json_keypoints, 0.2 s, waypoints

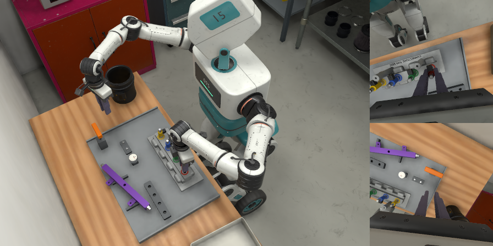R 545 -173 219, 0 0 -100, 30 -95 0, 19. L 359 178 107, 0 0 -100, 10 99 0, 19. Base. Camera 652 873 1464, -24 -53 -81, -88 47 -5
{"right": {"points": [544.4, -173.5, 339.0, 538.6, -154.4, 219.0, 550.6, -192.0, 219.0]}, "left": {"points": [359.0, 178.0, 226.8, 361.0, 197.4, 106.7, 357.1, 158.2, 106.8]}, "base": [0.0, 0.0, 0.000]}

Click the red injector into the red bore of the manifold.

{"right": {"points": [544.4, -173.5, 339.1, 538.6, -154.4, 219.1, 550.6, -192.1, 219.0]}, "left": {"points": [359.0, 178.0, 220.8, 360.6, 192.4, 100.7, 357.6, 163.3, 100.8]}}
